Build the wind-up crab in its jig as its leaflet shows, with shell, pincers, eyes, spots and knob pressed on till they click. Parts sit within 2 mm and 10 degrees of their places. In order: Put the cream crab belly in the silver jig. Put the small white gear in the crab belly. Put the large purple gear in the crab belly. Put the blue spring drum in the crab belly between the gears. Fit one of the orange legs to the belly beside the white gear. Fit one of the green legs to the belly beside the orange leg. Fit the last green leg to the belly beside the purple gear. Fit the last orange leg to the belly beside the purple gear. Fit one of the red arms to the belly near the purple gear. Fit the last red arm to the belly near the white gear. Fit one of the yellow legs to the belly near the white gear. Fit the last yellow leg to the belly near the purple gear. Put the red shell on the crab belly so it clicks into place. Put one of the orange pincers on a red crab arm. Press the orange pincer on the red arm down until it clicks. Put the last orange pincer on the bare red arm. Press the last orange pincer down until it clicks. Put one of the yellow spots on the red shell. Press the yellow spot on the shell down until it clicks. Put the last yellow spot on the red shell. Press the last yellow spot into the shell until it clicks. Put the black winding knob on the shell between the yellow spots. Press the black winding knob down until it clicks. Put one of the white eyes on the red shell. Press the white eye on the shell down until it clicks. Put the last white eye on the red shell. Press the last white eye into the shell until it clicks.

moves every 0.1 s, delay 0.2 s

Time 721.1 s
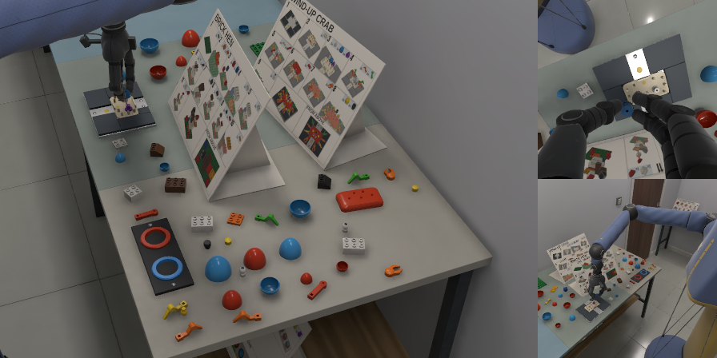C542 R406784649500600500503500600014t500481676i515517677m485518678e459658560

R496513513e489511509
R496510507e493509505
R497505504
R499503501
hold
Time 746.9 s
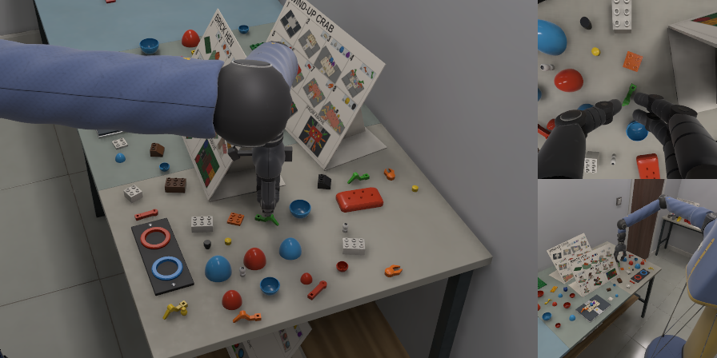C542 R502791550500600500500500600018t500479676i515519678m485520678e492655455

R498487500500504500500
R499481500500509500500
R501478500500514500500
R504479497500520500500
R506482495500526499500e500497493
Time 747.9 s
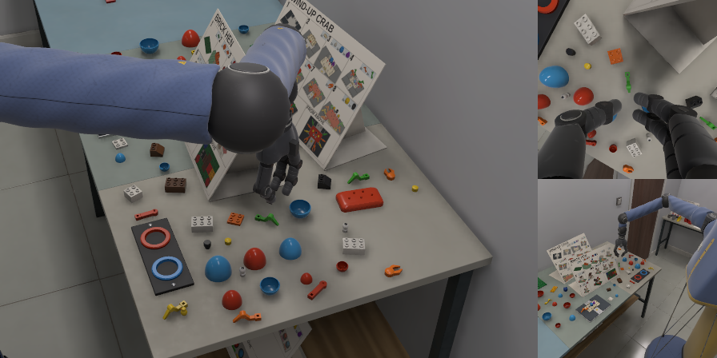C542 R506781547500600500558500581018t500479676i515519678m485520678e491652449

R494517502500516499500
R494513503500511499500
R495508503501506500500
R496504502
R497502501
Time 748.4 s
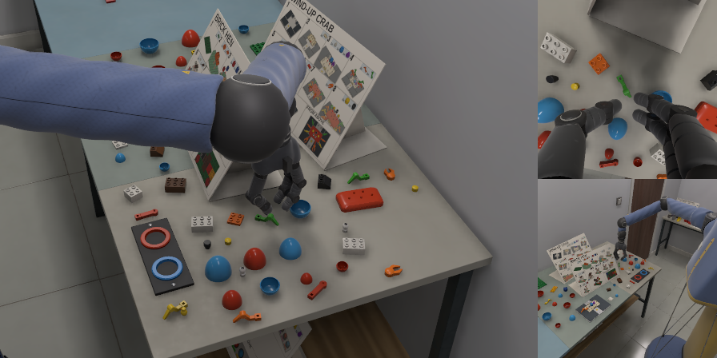C542 R505790548500600500582500557018t500479676i515519678m485520678e491658451

R498499501500500499500
hold
hold
hold
R499501500
R499505500
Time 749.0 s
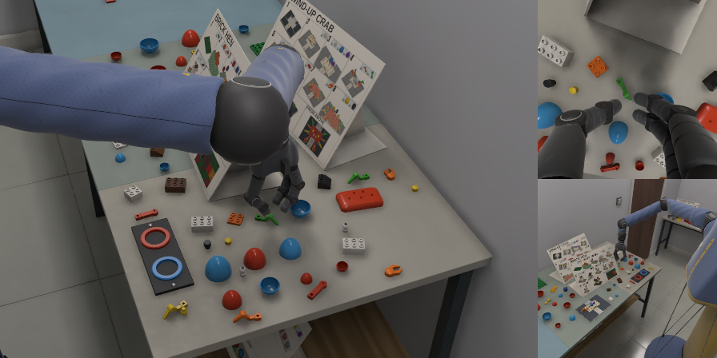C542 R505792548500600500582500557018t500479676i515519678m485520678e491659451

R499509500
R500511500500499500500
R499512500
R498511500e500506505
R499508500e500504504
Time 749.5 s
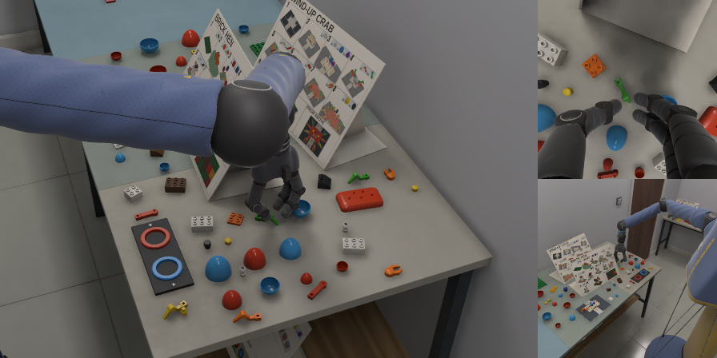C542 R505797548500600500582500557018t500479676i515519678m485520678e491661452

R499504500e500504502
Re500503501
hold
hold
hold
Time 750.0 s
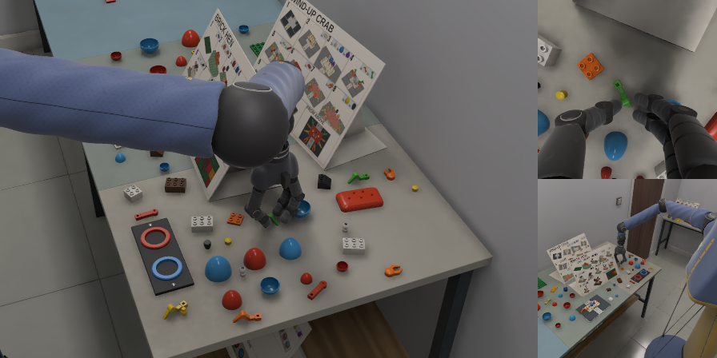C542 R505800548500600500582500557018t500479676i515519678m485520678e491663453

R499499499t500504500i500496500m500497500
R499499498i500495500m500496500
Rt500504500i500495500
Rt500504500i500496500m500496500
Rm500496500
Rt500502499i500498499m500499500
Rt500503498i500496498m500498499
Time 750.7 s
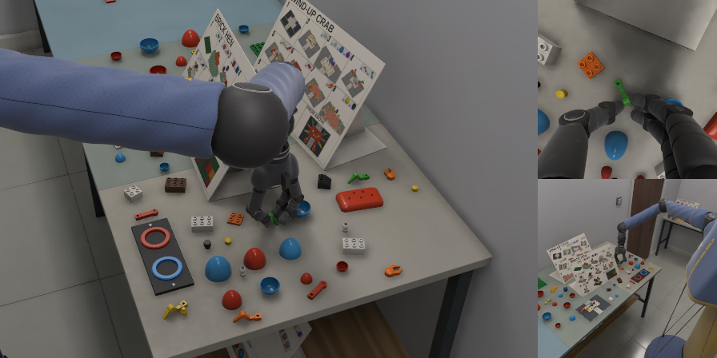C542 R505801548500600500582500557009t500484676i515514678m485516678e491663453

hold
Rt500504499i500495499m500498499
hold
hold
Ri500495498
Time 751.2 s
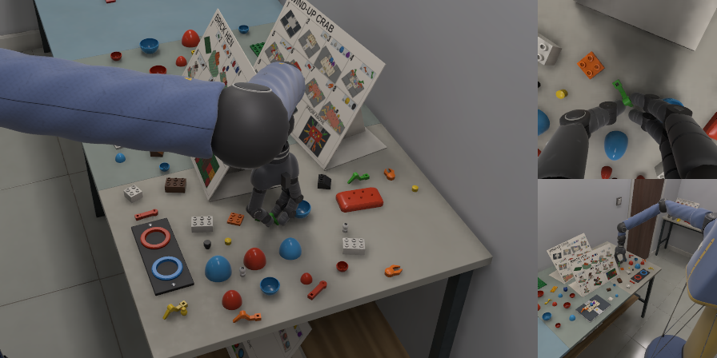C542 R505801548500600500582500557005t500486676i515513678m485513677e491663453

hold
hold
R498496500
R498494500
R497489499
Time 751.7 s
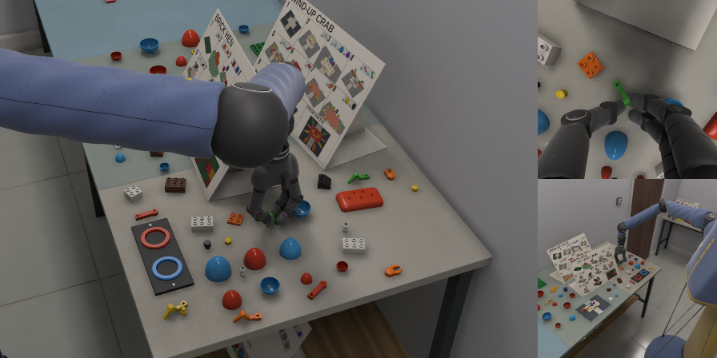C542 R505801548500600500582500557004t500486676i515513678m485512677e491663453

R494484499
R486476498500498500500
R478470498500496500500e500488493
R467467499500494500500e500486494
R458466501500491500500
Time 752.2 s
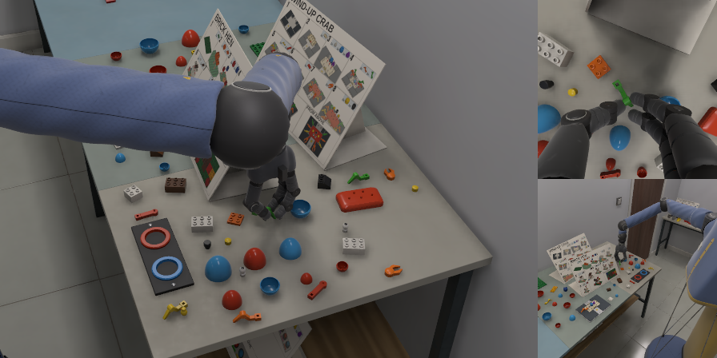C542 R502794547500600501581499558004t500486676i515513678m485512677e491660450

R450468508501487501500
R446473515501485501500
R448478525502483501500e503493520
R450483534503481501500e504493532
R455489543502481501500
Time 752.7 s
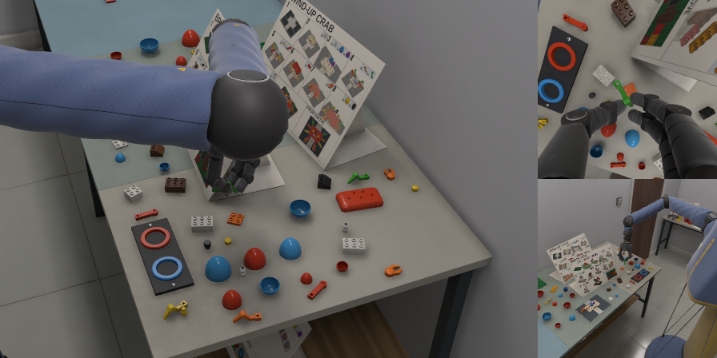C542 R479777550500600503568498573004t500486676i515513678m485512677e491654448

R460493549502481501500
R465497554502481501500e500502556
R468499557501481501500e498500562
R470500558501481500500e494501564
R471501560501480499500
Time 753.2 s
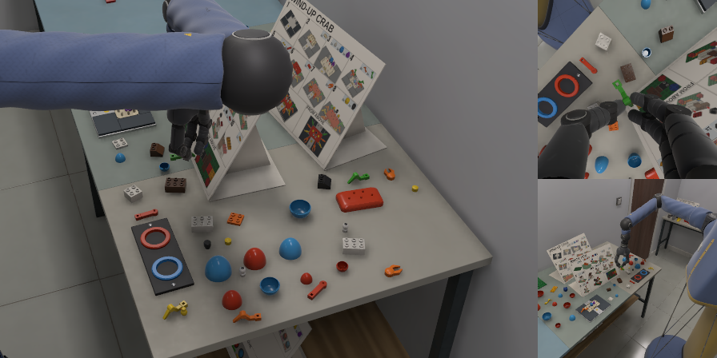C542 R456772575498600507537494593004t500486676i515513678m485512677e493652474

R472500559501481499500
R471502557500481499500e483500564
R470501558500481499500
R469501558501481499500
R469502557501481498500e474502560
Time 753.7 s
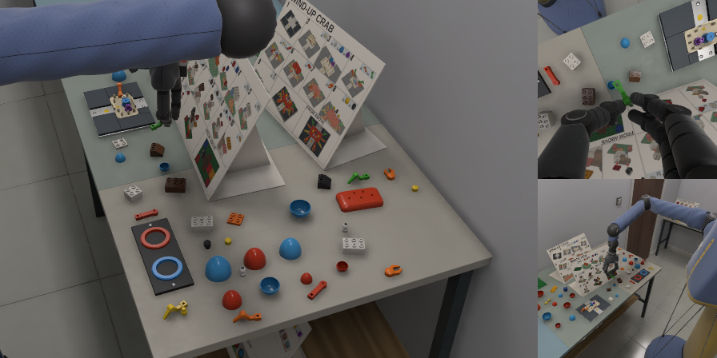C542 R438773612496600505497495600004t500486676i515513678m485512677e483651519

R469503557500481498500
R469504557500481499500
R471506557500482499500
R473511556499483498500e455503559
R475514555499485498500e453504555
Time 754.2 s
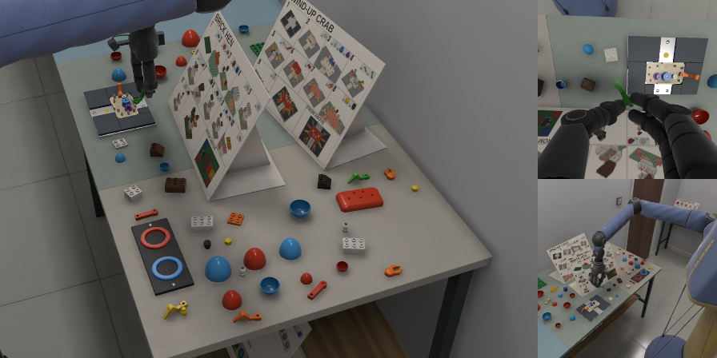C542 R424775641496600503464496593004t500486676i515513678m485512677e469652546

R479516550500489499500e456510545
R482520541501493499500e461516538
R488517532501496499500e467515528
R490519523
R494515514
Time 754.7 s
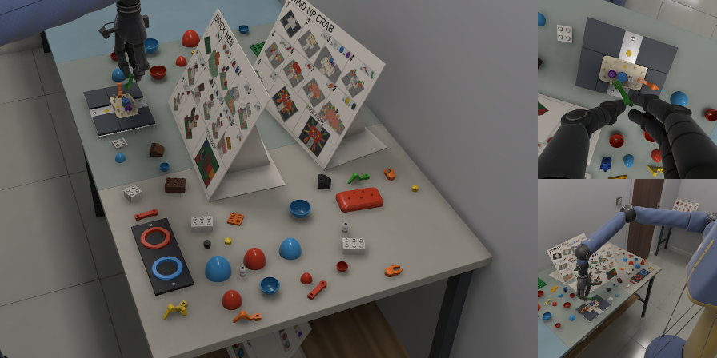C542 R411785671497600500441499581004t500486676i515513678m485512677e441658577

R497511507
R499506503
R499503500
R499500499501500500500
hold
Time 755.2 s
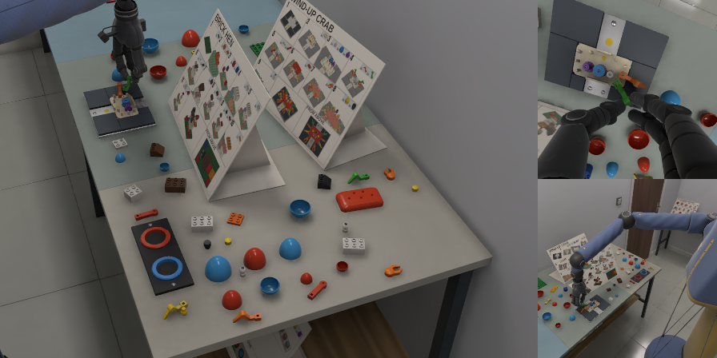C542 R408792678497600500440499580004t500486676i515513678m485512677e436662581

hold
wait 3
R499499500
hold
hold
hold
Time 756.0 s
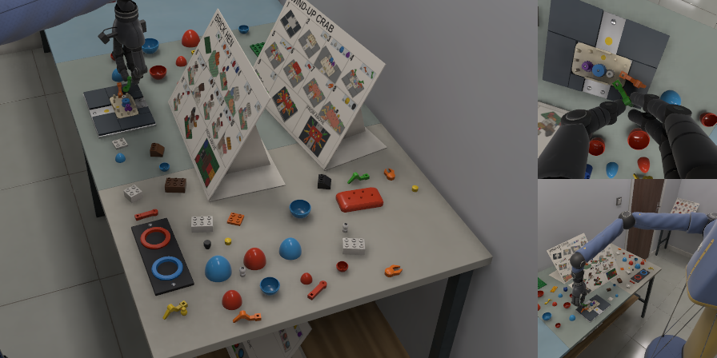C542 R409792677497600501440498580004t500486676i515513678m485512677e437662580

hold
hold
R499499499
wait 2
R498499500
hold
R499500500
R500501500500499501500
R500503500501499502500
R500505501501500502500
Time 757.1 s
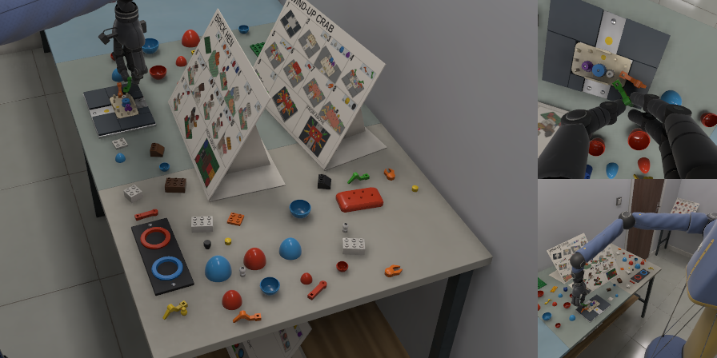C542 R409793677497600501440498580004t500486676i515513678m485512677e437663580

R499506501501500502500
R499505500501499502500
R499503499t500502499i500494497
R498502500
R498501500
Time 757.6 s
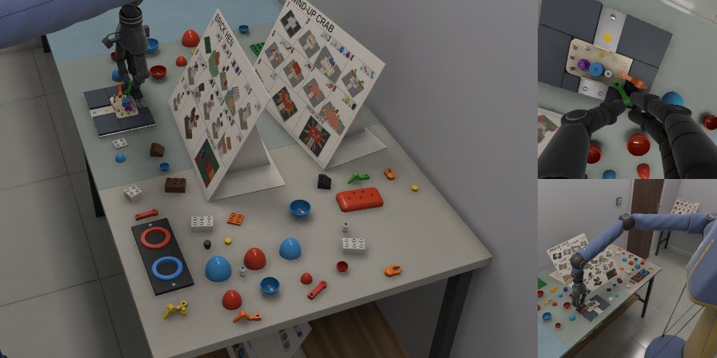C542 R409796678493600502439494579004t500486676i515513678m485512677e438666579

hold
hold
hold
Rt500502499i500498499
Rt500501500i500499500
Rt500498500i500501500m500502500
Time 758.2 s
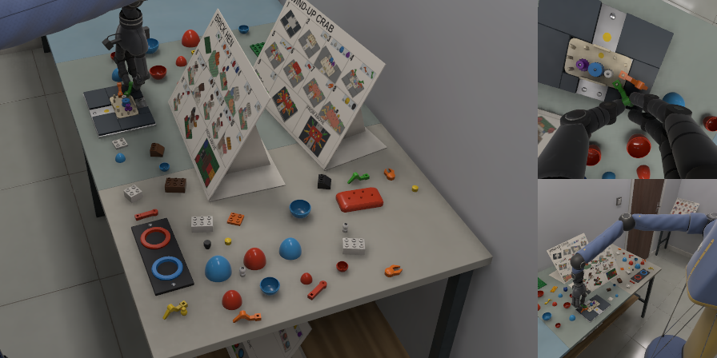C542 R409797678493600502439494579004t500485676i515512677m485512677e438666579

Rt500497500i500502500m500503500
Rm500502500
hold
Rt500499500i500502500m500501501
R499497500t500499500i500502500m500502501
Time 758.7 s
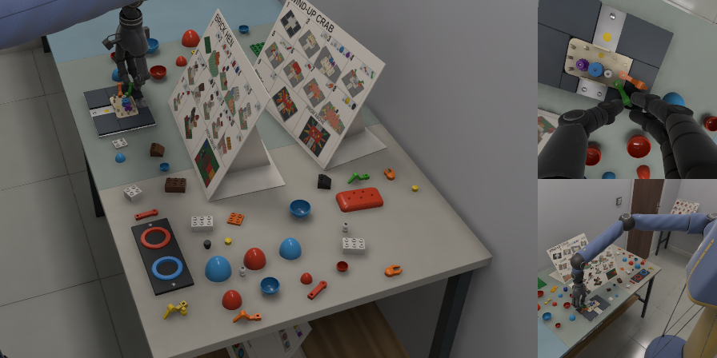C542 R409797678493600502439494579009t500483676i515515678m485514677e438666579

R499494500i500502500m500503501
R499491499t500499500
R499490499
R499489500
R499491500
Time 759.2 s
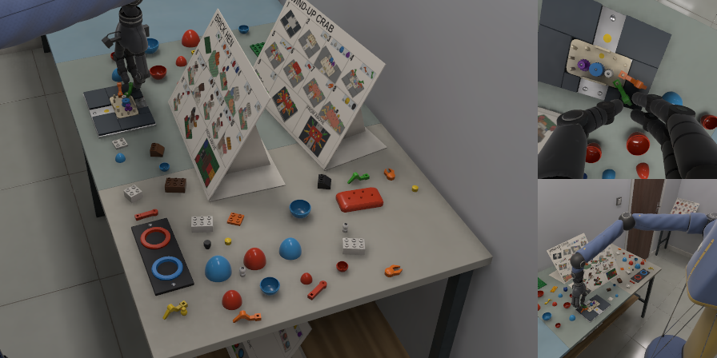C542 R409795678493600502439494579013t500482676i515517678m485517678e439665578

R499494499
hold
hold
hold
hold
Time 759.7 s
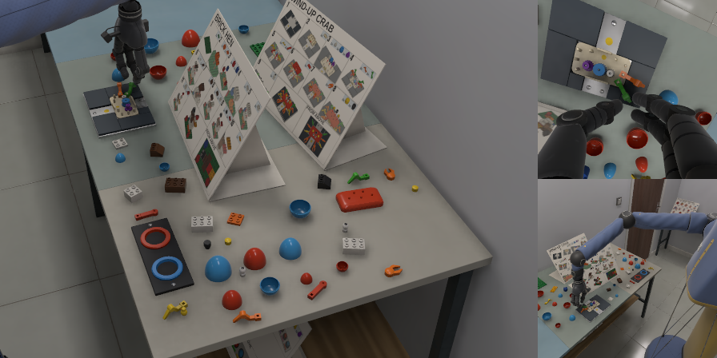C542 R409791678493600502439494579013t500481676i515517678m485517678e440663578

R499497500t500498500i500503500m500503500
R499495500
R500491499i500502500
R502486497e502491499
R507478493e508485494
R513471490e513483490
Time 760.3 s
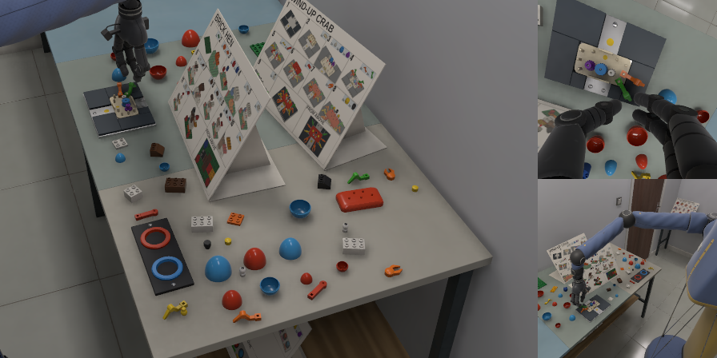C542 R410789677493600502439494579018t500479676i515520678m485520678e440662578

R520465485501500501500e522480480
R527461481503499501500
R533457477506499501500
R536456475507499502500
R539453476509499503500e541477446
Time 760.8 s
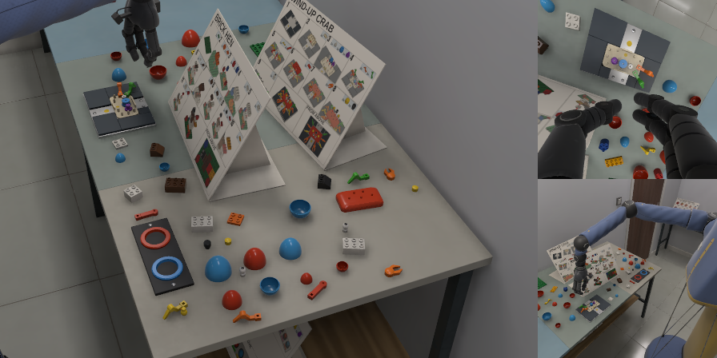C542 R421771670492600506439490578018t500479676i515520678m485520678e452650567

R539454476510499503500
R540456476510499502500
R541458476510499501500
R542460475510499501500e527489440
R544462474510500500500e523489440
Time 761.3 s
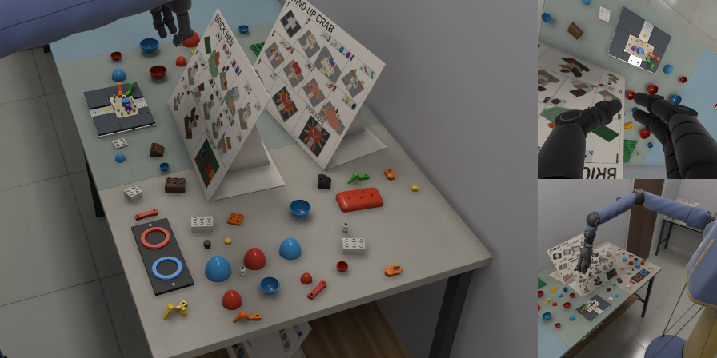C542 R446744655489596527438472573018t500479676i515520678m485520678e479636529

R546465473509500499500e519493443
R547469471508500498500e516496444
R548475469507500497500e513497446
R550481468505500497500e509496452
R550490467503499496500e506498460
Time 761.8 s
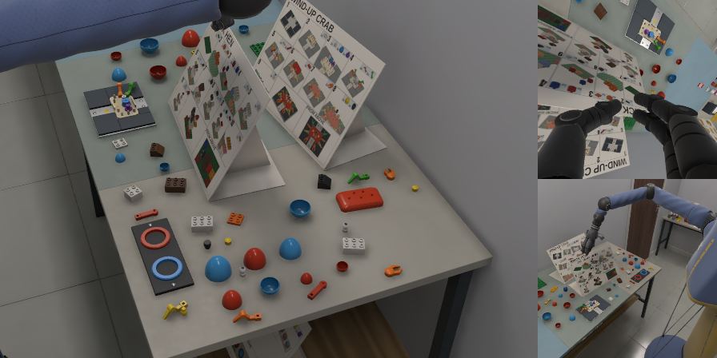C542 R470727641491591541437463568018t500479676i515520678m485520678e487632502

R550498466501499495500
R548506465498499495500
R548513464496498495500e502503479
R546519466494497496500e501502488
R544525465493498496500e501505495
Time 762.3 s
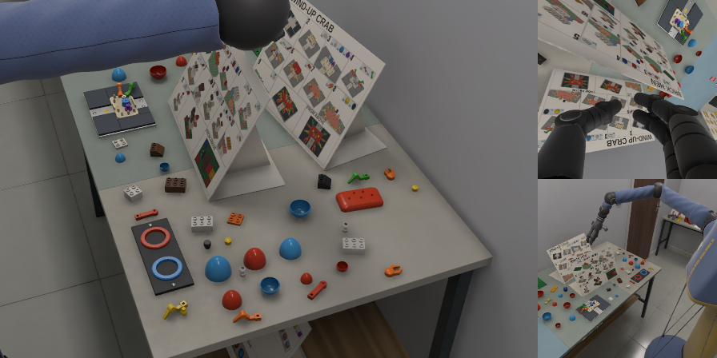C542 R499726622497590543432466566018t500479676i515520678m485520678e491631479

R542530467492498497500e501507501
R540532468491497498500e501509507
R539535469490497499500e500509516
R539538471490497500500e500512521
R537540474490497501500e499514529
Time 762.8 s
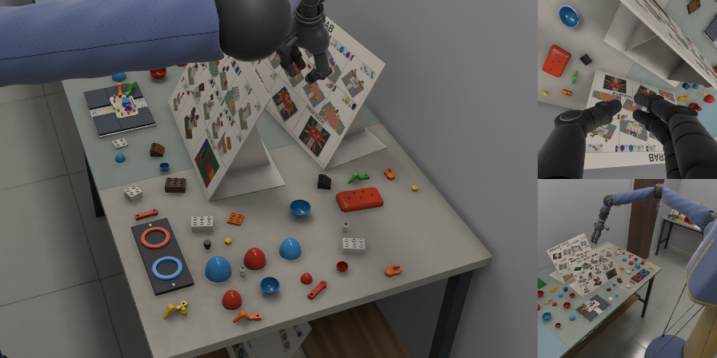C542 R526745601498596528427480565018t500479676i515520678m485520678e491634477

R535543475490497501500
R532545478492498501500
R530545481494499501500
R525544485496500501500
R520542489497500500500
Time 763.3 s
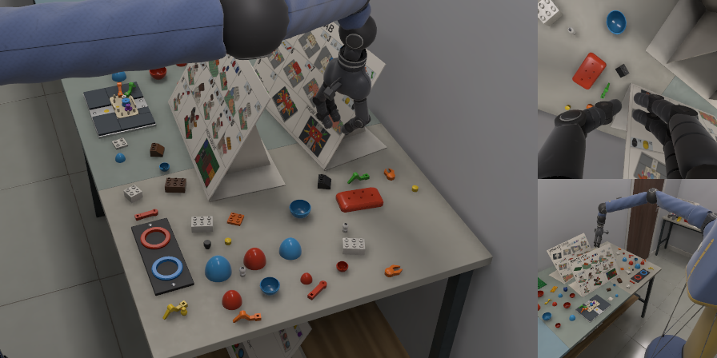C542 R544768588494599514424486564018t500479676i515520678m485520678e491641489

R514535492
R508528496e495523518
R503520498e496517515
R501513499
R500507499
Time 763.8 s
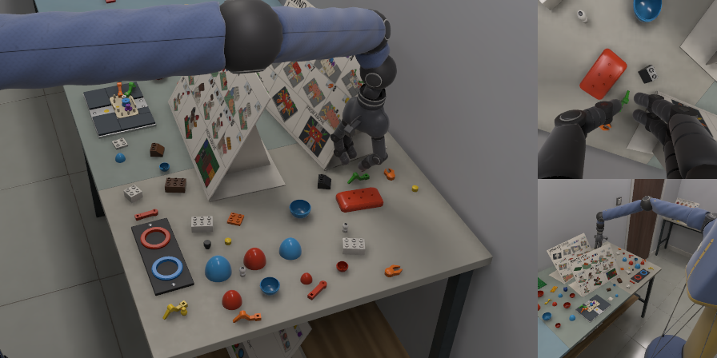C542 R554788583492599510424488564018t500479676i515520678m485520678e489655500

R499502500
hold
hold
R498498500
hold
hold
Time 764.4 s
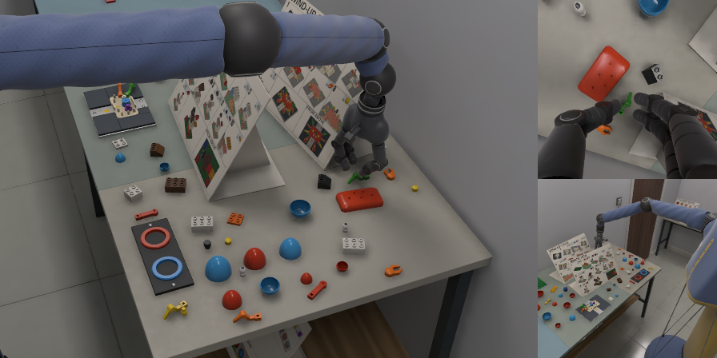C542 R554792583493599510424488564018t500479676i515520678m485520678e489658502

hold
hold
hold
R498497499
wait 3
R498500501
R497502502
R497504503500501500500
R497507504500502500500
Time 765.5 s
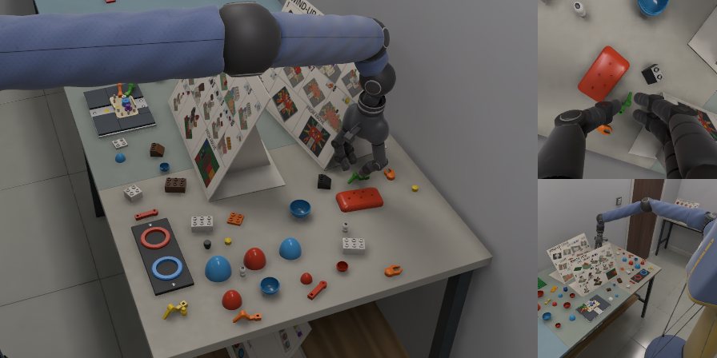C542 R554792583493599510424488564018t500479676i515520678m485520678e489658502

R497510503500502500500
R497511502500502500500
R498509501
R498507500
R498505499
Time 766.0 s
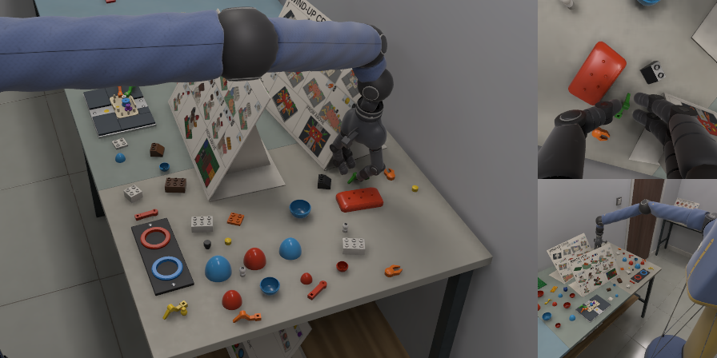C542 R554797585493599510426488566018t500479676i515520678m485520678e488662505

R498502499
hold
hold
hold
Rt500504500i500496500m500496500
R498497499
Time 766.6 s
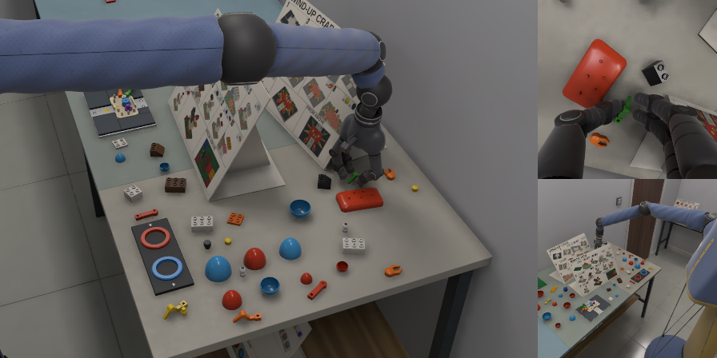C542 R554800585493599510426488566018t500479676i515520678m485520678e487664506

Rt500504500i500496500m500496500
Rt500504500i500495500m500496500
Rt500500501i500499500m500499500
Rt500503499i500497499m500498499
Rt500501500i500499500m500499500
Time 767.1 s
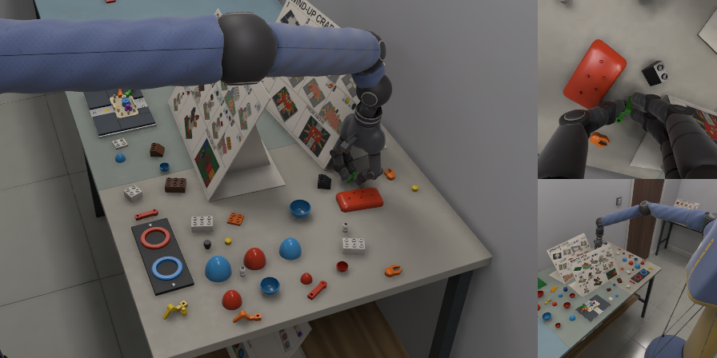C542 R554800585493599510426488567007t500485676i515514678m485515678e487664505

Rt500504498i500497499m500498499
Rm500497499
hold
hold
Ri500499500m500496499
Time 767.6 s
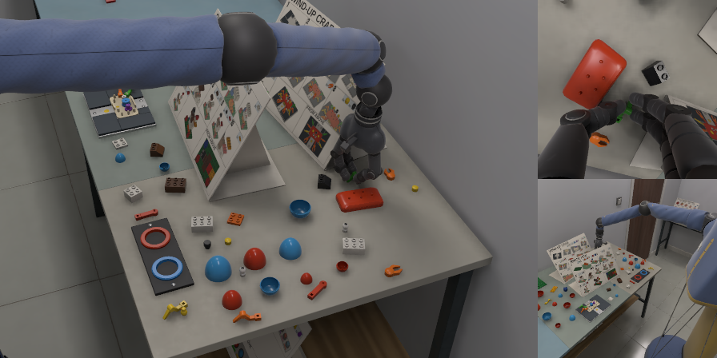C542 R553800585493599510426488566004t500486675i515511677m485514677e487664505

hold
hold
R498497499m500497499
R498495499
R497489499
R495483498
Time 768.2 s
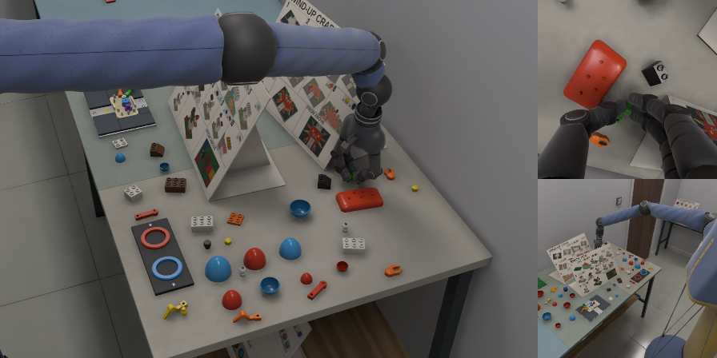C542 R553800585493599510426488567003t500486675i515510677m485514677e487664505

R490476493500499500500
R484470489500497500500t500502500
R476465482500494500500
R466466476499491500500e507473463
R458469472500486501500t500503499m500496499e505473459
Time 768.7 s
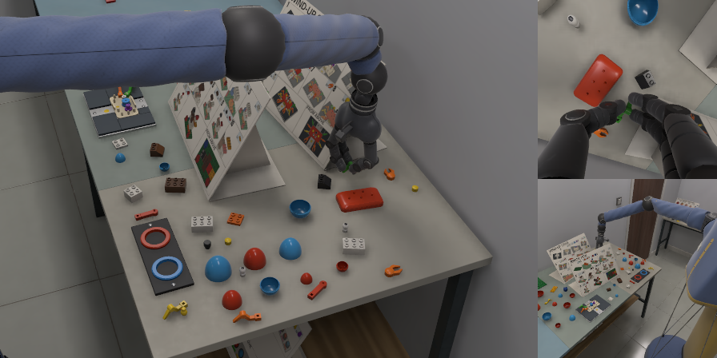C542 R548788581494599511424488564004t500486676i515510677m485514677e490656496

R453472469500481501500i500499500e503475458
R450476468500478501500e501479460
R447480469500477501500e499484462
R445483471501476501500
R444484473501475501500e497500463
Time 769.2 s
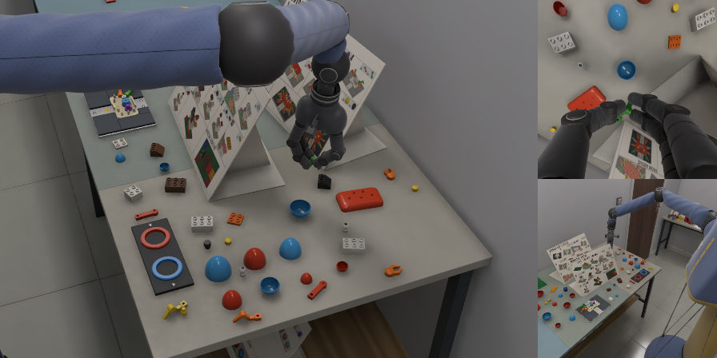C542 R521772563492599509406489532003t500486676i515510677m485514678e492638464

R442486478502474501500e497503468
R439487484503474501500e497501474
R439487496503475501500
R440490506502475501500
R443493519502474501500e502496521
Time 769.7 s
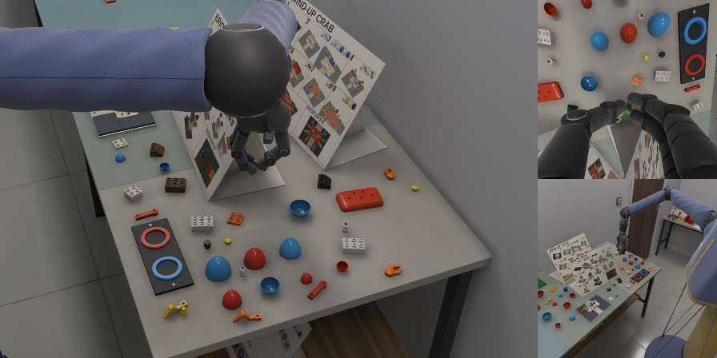C542 R492765554489599509401490489003t500486676i515510677m485514678e490637448

R447495530503475501500e503494534
R452498540502475501500e504496546
R458500547502475500500e502496558
R462504551502475499500e499499564
R466506554502475499500e496499566
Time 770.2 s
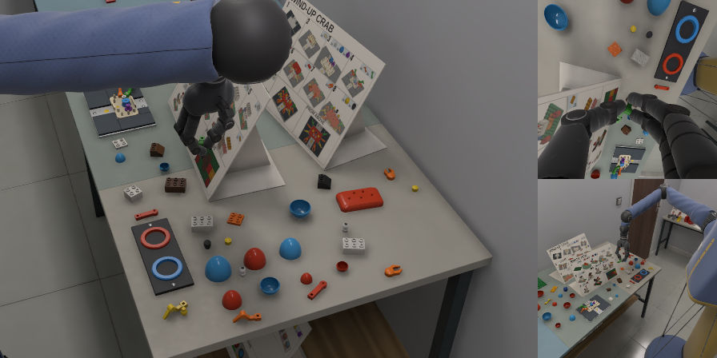C542 R461763572485599507421492440003t500486676i515510677m485514678e492633469

R468509554502475499500e491502570
R469510555501475498500e488505570
R470511555501476498500e485513568
R471511553500476498500e480513568
R473512549499478497500e478520564
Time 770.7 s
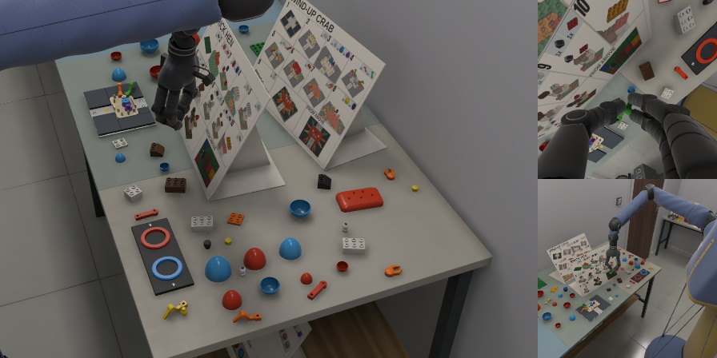C542 R446768599485599502454495411003t500486676i515510677m485514678e488633501

R474513546498480496500e474521563
R474514546497482497500
R474515546496485497500
R475517545496487497500
R477520541498490497500
